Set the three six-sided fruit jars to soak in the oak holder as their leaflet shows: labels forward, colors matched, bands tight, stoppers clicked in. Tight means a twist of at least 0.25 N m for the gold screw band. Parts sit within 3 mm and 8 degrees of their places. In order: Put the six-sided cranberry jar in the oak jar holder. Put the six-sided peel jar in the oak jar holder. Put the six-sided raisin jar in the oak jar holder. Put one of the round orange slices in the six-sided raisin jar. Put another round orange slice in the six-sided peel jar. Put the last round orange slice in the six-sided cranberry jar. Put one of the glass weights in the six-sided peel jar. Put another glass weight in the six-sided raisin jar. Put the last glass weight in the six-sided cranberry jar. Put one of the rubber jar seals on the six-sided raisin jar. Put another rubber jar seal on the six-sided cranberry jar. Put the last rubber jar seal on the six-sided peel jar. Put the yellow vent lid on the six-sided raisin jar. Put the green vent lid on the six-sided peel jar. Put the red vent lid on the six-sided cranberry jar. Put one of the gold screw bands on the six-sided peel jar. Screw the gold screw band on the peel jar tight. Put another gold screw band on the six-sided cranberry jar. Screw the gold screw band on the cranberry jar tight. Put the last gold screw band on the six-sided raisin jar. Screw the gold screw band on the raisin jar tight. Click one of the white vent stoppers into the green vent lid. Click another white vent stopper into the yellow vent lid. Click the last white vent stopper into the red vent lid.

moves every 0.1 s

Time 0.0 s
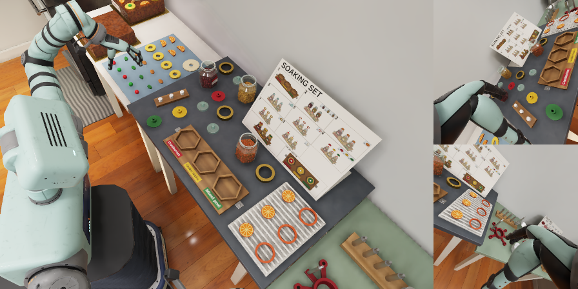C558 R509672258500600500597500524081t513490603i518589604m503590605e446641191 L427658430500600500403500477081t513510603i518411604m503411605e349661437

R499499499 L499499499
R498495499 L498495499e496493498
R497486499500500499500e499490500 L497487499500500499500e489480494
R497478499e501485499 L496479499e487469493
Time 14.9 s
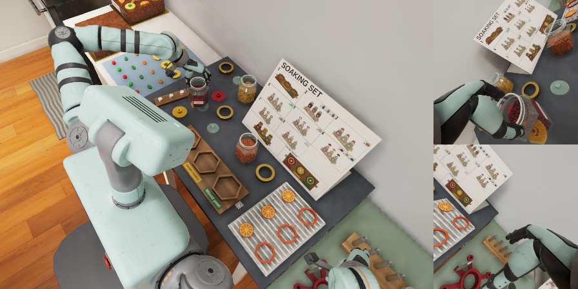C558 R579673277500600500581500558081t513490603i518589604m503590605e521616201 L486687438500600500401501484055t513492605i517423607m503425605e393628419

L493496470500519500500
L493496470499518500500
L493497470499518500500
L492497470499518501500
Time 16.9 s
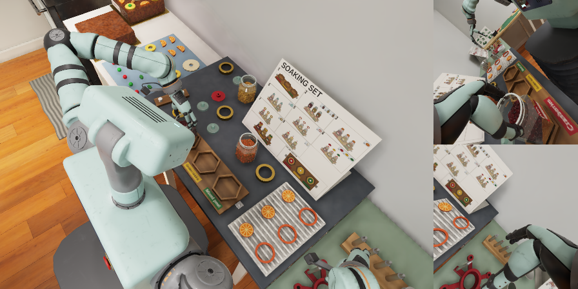C558 R579673277500600500581500558081t513490603i518589604m503590605e521616201 L476690397500600500427500568055t512492605i518423607m504425606e390630419

L504499502500496500500
L502500501
L500500500
L499502499
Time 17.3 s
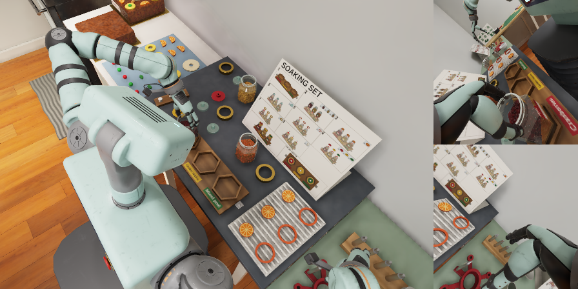C558 R579673277500600500581500558081t513490603i518589604m503590605e521616202 L477691398500600500425500566055t512492605i518423607m504425606e391629419

L499504499
L499505499
L499506499
L499507499
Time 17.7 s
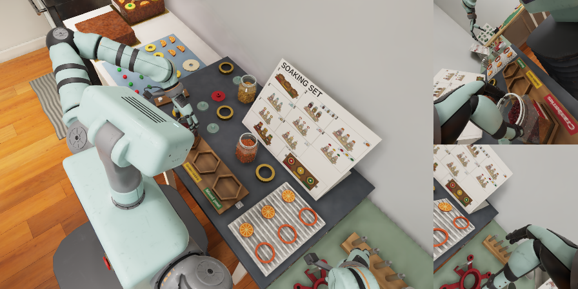C558 R579673277500600500581500558081t513490603i518589604m503590605e521616202 L477695398500600500425500566055t512492605i518423607m504425606e392629419

L500505499
L500502499
L499500499
hold
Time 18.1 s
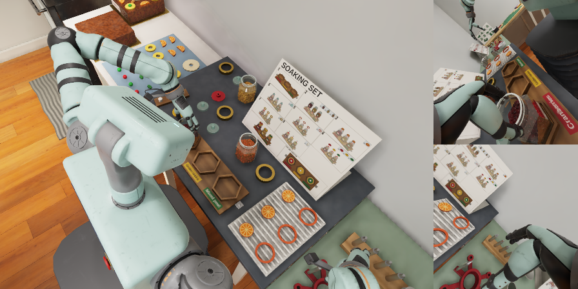C558 R579673277500600500581500558081t513490603i518589604m503590605e521616202 L477696398500600500425500566055t512492605i518423607m504425606e393629419

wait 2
L500500499t501486499i499505501m500507500
Lt499500500i500501500m500500501
Lt500501500i500499500m500499500
Lt500501500m500498500
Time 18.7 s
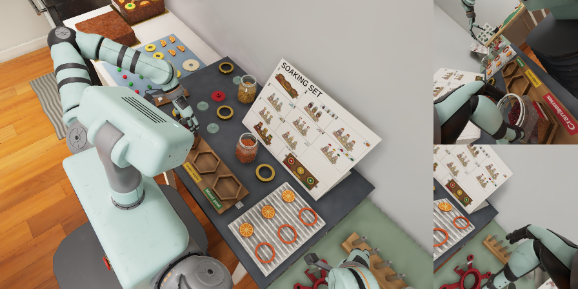C558 R579673277500600500581500558081t513490603i518589604m503590605e521616202 L477696397500600500425500566059t512495605i518421607m504425606e393629419

Lt501500500i500499500m500497500
Lt500501500i500498500m500496500
Lt500510500i500495499m500493500
Lt500512499i500492497
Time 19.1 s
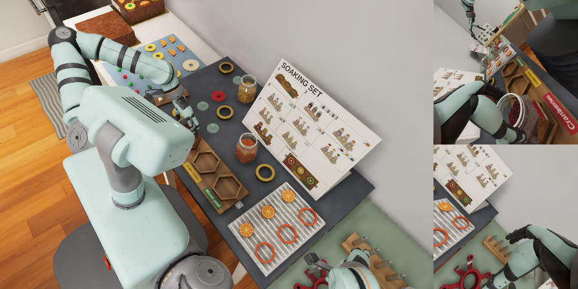C558 R579673277500600500581500558081t513490603i518589604m503590605e521616202 L477697398500600500425500566070t512501605i518418607m503419606e393629419

Lt500508499i500490497m500496499
Lt500502500i500493498
L499496500t500499500
L499490499i500499500
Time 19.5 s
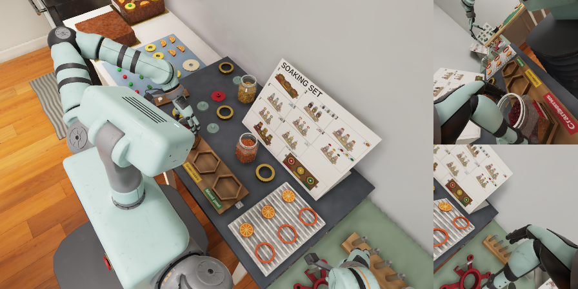C558 R579673277500600500581500558081t513490603i518589604m503590605e521616202 L477696398500600500425500566079t512505605i518411604m503417605e393629419

L499482499
L499474499i500501500
L499470499i500502501
L499468500i500503501
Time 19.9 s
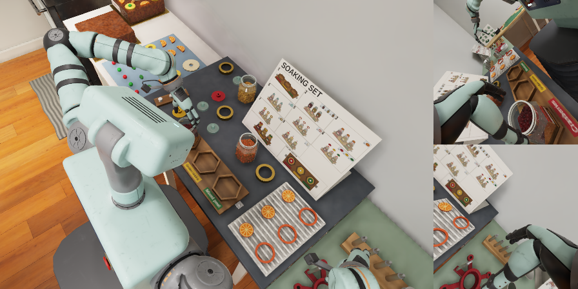C558 R579673277500600500581500558081t513490603i518589604m503590605e521616202 L477685397500600500425500566078t512505604i518412605m503417605e390629418

L499472500i500504501
L499479499i500504500
L499488499i500503500
L499495500
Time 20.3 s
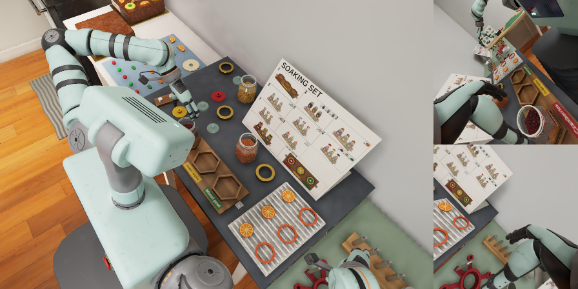C558 R579673277500600500581500558081t513490603i518589604m503590605e521616202 L477677398500600500425500566075t512505604i518417605m503417605e389629418

hold
hold
R500499505500501500500t500502501i500498501m500497500 L500498503500498500500
R501499511500502500500t500505501i500497501m500498500 L501497509500495500500
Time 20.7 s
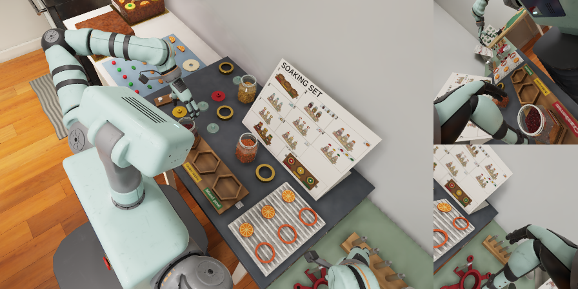C558 R579673278500600500582500558081t513491604i518588605m503588605e522616202 L477677399500600500423500564075t512505604i518417605m503417605e389629418

R501501520500503500500t500518504i500488503m500494501 L502497517500492500500
R500502529500505500500t500503501i500498501m500499500 L503496525500489500500
R497503538500507500500t500498500m500499500 L504495532500486500500
R493504545500508500500 L504494537501484499500
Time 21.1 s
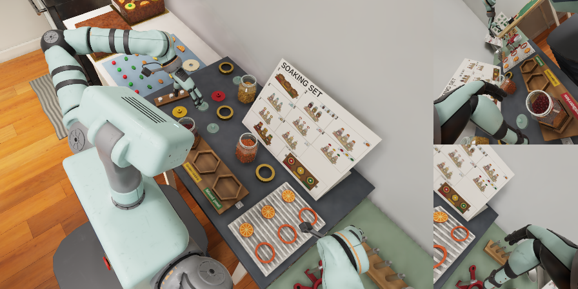C558 R579675293499600499586501550077t513496605i518584606m503586605e538623207 L479676411500600499413500549075t512505604i518417605m503417605e388630418

R487505547500510500500 L505494540501482499500
R482505547501511499500e558544554 L505494541501481500500
R477505546501511499500t500499500e546526561 L505494539501482500500
R474504545500511499500 L504494537500484500500
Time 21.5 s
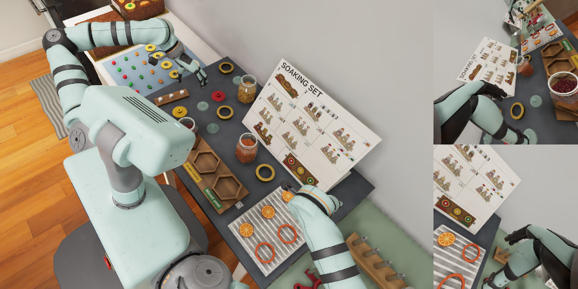C558 R571678313499600500593501536079t513493604i518584606m503586605e563641228 L482674429500600499403500524075t512505604i518417605m503417605e389629418

R473504545500511499500 L503495532500486500500
R474504545500511499500 L502495525501488500500
R474505543500511500500 L501496517501492500500
R473505543501510500500 L501496510501495499500
